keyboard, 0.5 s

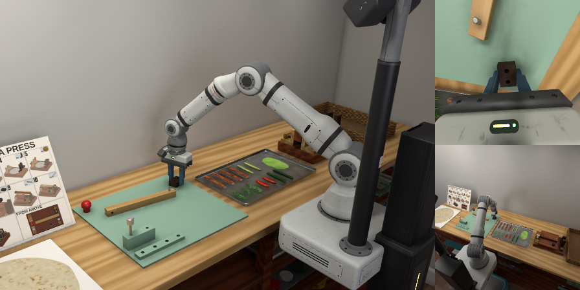R -124 866 1647, 0 100 0, -88 0 48, 35. Base. Camera 890, 2 40 92, 100 -4 0

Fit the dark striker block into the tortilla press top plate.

> d59 r45 w40 e2 x35
